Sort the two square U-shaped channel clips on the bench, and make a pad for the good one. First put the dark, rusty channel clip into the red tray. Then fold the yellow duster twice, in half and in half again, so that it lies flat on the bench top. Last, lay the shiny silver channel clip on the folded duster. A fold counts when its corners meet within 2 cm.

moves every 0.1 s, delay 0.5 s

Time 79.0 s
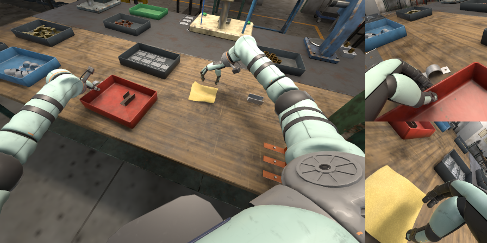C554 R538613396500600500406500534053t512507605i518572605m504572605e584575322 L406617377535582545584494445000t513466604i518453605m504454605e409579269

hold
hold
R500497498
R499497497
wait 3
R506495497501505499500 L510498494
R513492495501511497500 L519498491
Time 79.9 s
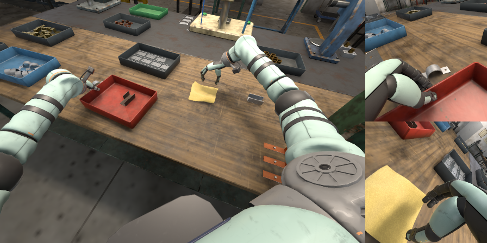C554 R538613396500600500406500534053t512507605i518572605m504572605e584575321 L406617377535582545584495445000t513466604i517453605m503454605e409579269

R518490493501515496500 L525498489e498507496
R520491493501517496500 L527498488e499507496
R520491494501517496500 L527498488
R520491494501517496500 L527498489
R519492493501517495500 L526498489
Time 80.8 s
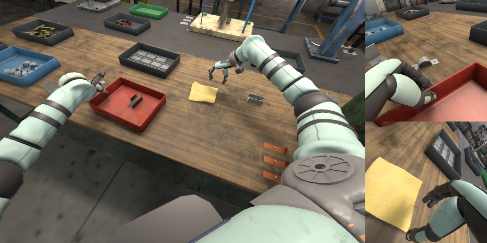C554 R548608393508600501421506561053t512507605i518572605m504572605e598570314 L420617372535582546584495446000t513465604i517453605m503453605e408585265

R520493494501517495500 L526498489
R520494494501517495500 L526498489
R520495494501518495500i500501500m500501500 L526498488e509504502
R520495493501518496500 L526498488
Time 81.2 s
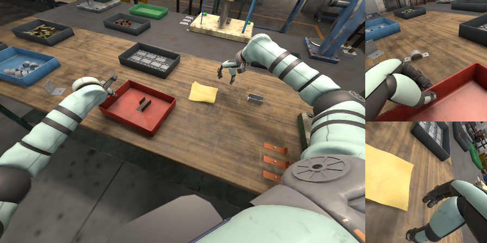C554 R557606391515599499441509580053t512507605i518572605m504572605e605564310 L431617368535582546584495446000t513465604i517453605m503453605e410589264

R520496493501517495500t500499500 L526498489
R520496494501517495500 L526498489
R520496495501517495500 L526498489
R519498494501517495500 L526498489
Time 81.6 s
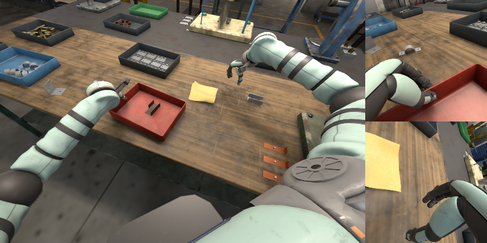C554 R567604389522598496464512593053t512507605i518572605m504572605e608559308 L443617364535582546584495446000t513465604i517453605m503453605e414592264

R520498493501517495500i500501500m500501500 L527498489
R520499493501517495500 L526498489e514503503
R520500494501517496500t500499500 L525498489e513502503
R518499495501516496500 L524498489m500505498
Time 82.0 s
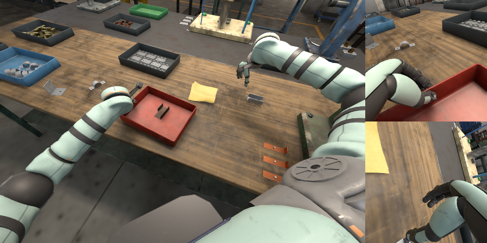C554 R576603387526596491491512599054t512506605i518573605m504573605e609555306 L454617359535582546584495445000t513465604i517453605m503453605e419595264

R515499495501514496500 L522498490t501493497i500507498m500504498
R509498496501508497500 L513498494t500498499i500502499m500501499
Lt500501500i500499500m500499500
Lt500501500i500498500m500498500
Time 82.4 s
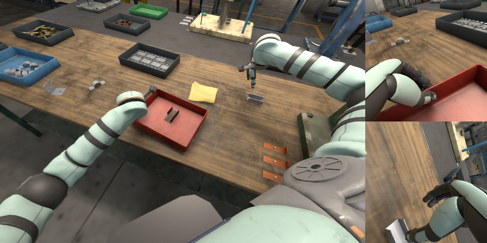C554 R585603385530594485518510598055t512506605i518573605m504573605e610553306 L465617355535582546584495445000t513465604i517453605m503453605e425598265

Lt500501500i500498500m500498500
Lt500502500i500498500m500498500
Lt500506500i500495500m500495500
Lt500512500i500490500m500490500
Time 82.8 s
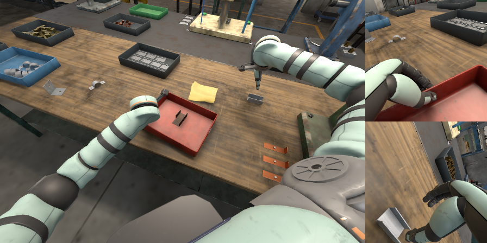C554 R590603383531593481534507594055t512505605i518573605m504573605e609553306 L473617353535582546584495445001t512466604i517453605m503452605e429599265

Lt501511500
hold
Lt500504500
hold
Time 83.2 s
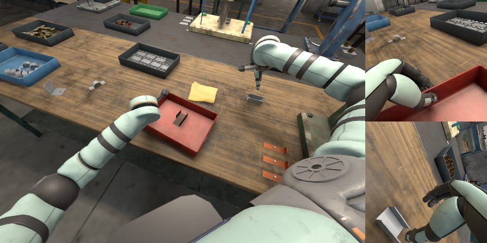C554 R590603383532593481534507594055t512505605i518573605m504573605e609553307 L473617353535582545584494445008t512469604i517449605m503449605e429599265

hold
hold
hold
hold
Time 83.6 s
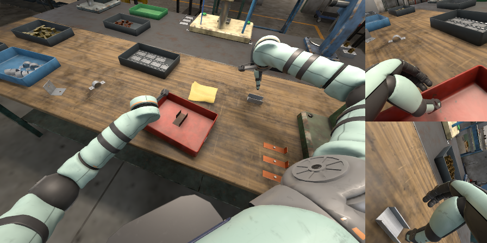C554 R590603383532593481534507594055t512505605i518573605m504573605e609553307 L473617353535582545584495445027t513480604i517440605m503440605e429599265

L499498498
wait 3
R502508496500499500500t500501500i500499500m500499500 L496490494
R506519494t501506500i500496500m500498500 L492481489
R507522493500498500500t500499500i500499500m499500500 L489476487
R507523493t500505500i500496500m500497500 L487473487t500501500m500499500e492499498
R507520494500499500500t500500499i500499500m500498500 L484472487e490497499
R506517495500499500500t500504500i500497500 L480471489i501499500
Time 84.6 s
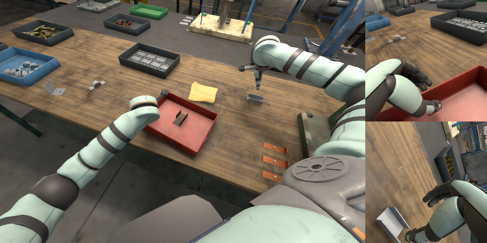C554 R591605383532593481534508594055t512505605i518573605m504573605e609554306 L472615352535582545584495445028t512481604i517440605m503440605e428599264

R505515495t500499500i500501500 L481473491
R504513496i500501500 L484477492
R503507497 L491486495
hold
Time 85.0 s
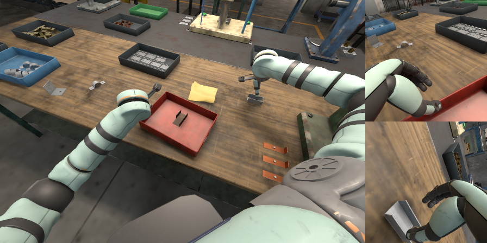C554 R594616381532593482532508595048t513509605i518570605m504571605e611556304 L466605347535582546584495445029t512481604i517440605m503440605e425600263

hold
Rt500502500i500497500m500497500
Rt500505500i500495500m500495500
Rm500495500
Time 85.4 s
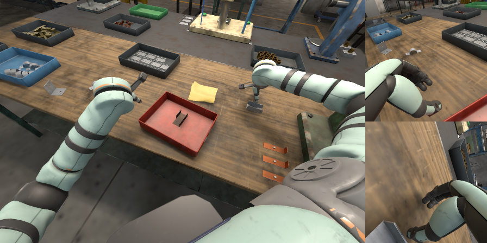C554 R596622380532593482531508595049t513509605i518570605m504571605e612558303 L460596344535582545583494445029t512481604i518439605m503439605e423599263

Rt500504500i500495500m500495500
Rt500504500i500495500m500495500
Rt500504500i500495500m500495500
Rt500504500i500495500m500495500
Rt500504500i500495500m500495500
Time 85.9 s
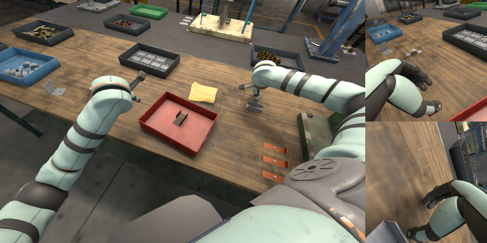C554 R596622380532593482531508595043t513511605i518567605m504567605e612558303 L460596344535582545584495445029t512481604i518439605m503439605e423599263

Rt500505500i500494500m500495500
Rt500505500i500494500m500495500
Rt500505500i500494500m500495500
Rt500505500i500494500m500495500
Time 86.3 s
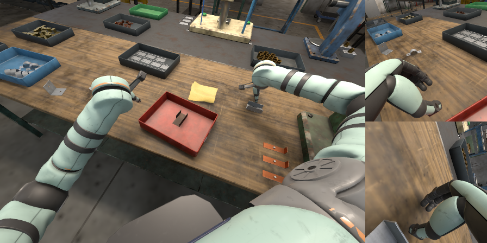C554 R596622380532593482531508595032t513516605i518561605m504561605e612558303 L460596344535582545584495445029t512481604i518439605m503439605e423599263

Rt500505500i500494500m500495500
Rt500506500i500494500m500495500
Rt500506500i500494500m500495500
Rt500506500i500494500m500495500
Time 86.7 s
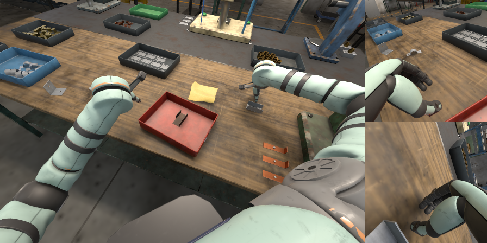C554 R596622380532593482531508595021t513521605i518554606m504555605e612558303 L460596344535582545584495445029t512481604i518439605m503439605e423599263

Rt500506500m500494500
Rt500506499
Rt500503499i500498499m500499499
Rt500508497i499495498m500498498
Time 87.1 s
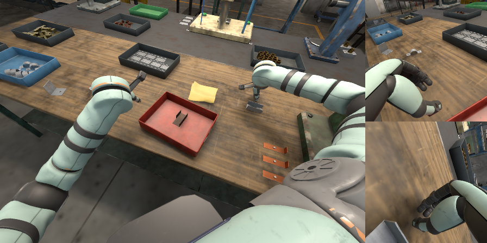C554 R596622380532593482531508595008t513527605i518547606m504549606e612558303 L460596344535582545584495445029t512481604i518439605m503439605e423599263

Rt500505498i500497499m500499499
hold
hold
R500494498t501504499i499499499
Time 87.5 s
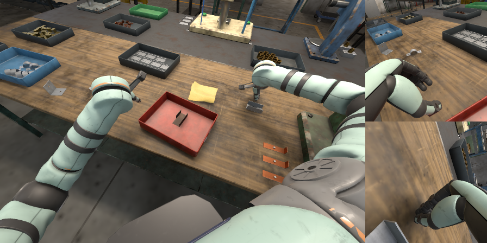C554 R596622380532593482531508595000t513533605i518542605m504543606e612558303 L460596344535582545584495445029t512481604i518439605m503439605e423599263

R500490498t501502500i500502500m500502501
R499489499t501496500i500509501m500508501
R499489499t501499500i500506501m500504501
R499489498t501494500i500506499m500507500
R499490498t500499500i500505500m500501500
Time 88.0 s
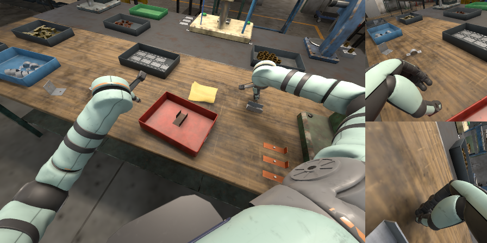C554 R596621380532593482531508595000t512534604i518541605m504542604e612558303 L460596344535582545584495445029t512481604i518439605m503439605e423599263

R498491497t500495500i500511501m500506500
R498492496t500499500i500505500m500501500
R497493495499501499500t500494500i500507499m500506500
R496494494t500498500i500501499m500501500
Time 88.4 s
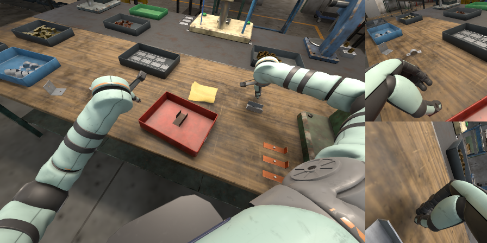C554 R596617379532593482531508595003t513531604i517544606m504548605e612555303 L460596344535582545584494445029t512481604i518439605m503439605e423599263

R496495494499501499500t500494500i500506500m500506500
R495496493499501499500t500498500i500502500m500502500
R494497491498501499500t500493500i500507500m500507500
R494498491498501499500t500498500i500502500m500502500
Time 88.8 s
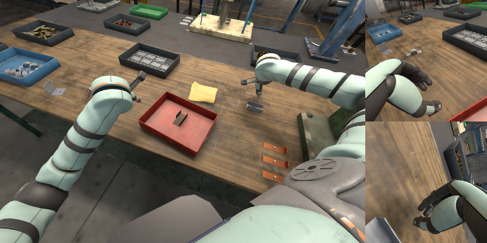C554 R595615378533593481532508595013t513527605i518552605m504552605e612554303 L460596344535582545584495445029t512481604i518439605m503439605e423599263

R493498491498501499500t500493500i500506500m500506500
R493498490498501498500t500498500i500501500m500501500
R493499490498501498500t500493500i500506500m500506500
R493499490498501499500t500498500i500502500m500502500
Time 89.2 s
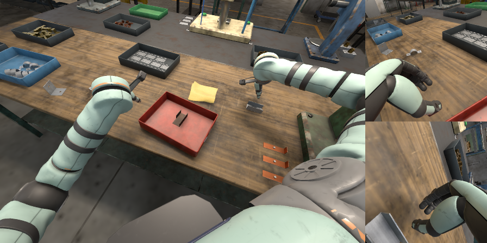C554 R593614376534592479533510594023t512522605i518557605m504557605e612553303 L460596344535582545584495445029t512481604i518439605m503439605e423599263

R493499490498501499500t500493500i500507500m500507500
R494498491498501499500t500492500i500508500m500508500
R496498494499501499500
Ri500503500
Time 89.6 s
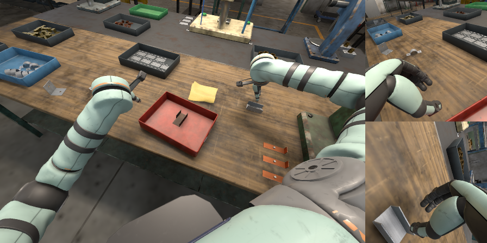C554 R590614372536590476535512593032t512517605i518562605m503562605e612553303 L460596344535582545584495445029t512481604i518439605m503439605e423599263

hold
R500498499
R500499499t501500500
R502503497
